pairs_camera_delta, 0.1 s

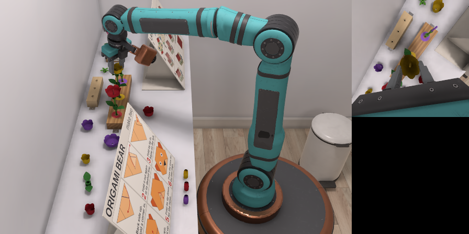R -233 -194 1493, -13 65 75, 68 -49 54, 41. Base. Camera 1048, 0 -74 -67

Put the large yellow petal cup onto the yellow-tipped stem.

position x=+0 y=+0 z=-1 grip=+26 | base forward=+0 left=+0 turn_left=+0.0
